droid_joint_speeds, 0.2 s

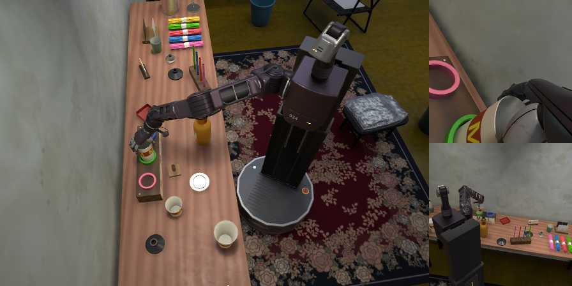R joints 101 29 132 77 120 41 79, 440 -577 971, 2 -1 -100, 85 -53 2, 73, tips 16 -3 105, 21 82 104, 3 83 105, -13 83 102, -24 94 81. Torso joints 767. Base. Camera 907 43 2160, -46 -26 -85, -48 88 -1

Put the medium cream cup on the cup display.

[-0.01, 0.01, 0.01, -0.02, 0.00, 0.00, 0.01, 0.00, 0.000, -0.029, -0.006, 0.000, 0.037, -0.005, 0.000, 0.036, -0.003, 0.002, 0.036, -0.003, -0.002, 0.016, -0.019, 0.000, 0.000, 0.000, 0.00]
